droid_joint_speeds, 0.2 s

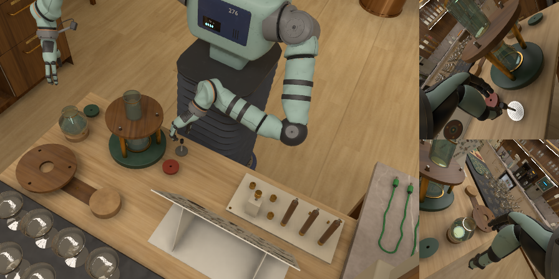R joints 37 100 -54 103 127 -38 -22, 433 -431 230, 0 1 -100, 84 54 0, 75, tips 13 -4 104, 18 83 106, 3 83 105. L joints 42 33 -72 124 42 -97 94, 332 10 107, 0 0 -100, -89 45 0, 32, tips 12 -17 104, 17 -61 106, 3 -62 105. Torso joints 309. Base. Camera 1005 438 1115, -56 -26 -79, -51 85 8

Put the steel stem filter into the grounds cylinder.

[0.00, 0.00, 0.00, -0.01, 0.02, 0.00, -0.02, 0.07, 0.000, 0.000, 0.000, 0.000, 0.000, 0.000, 0.000, 0.000, 0.000, -0.02, -0.04, -0.02, -0.02, -0.03, -0.01, 0.01, 0.60, 0.000, 0.000, 0.000, 0.000, 0.000, 0.000, 0.000, 0.000, 0.000, 0.000, 0.000, 0.000, 0.00]
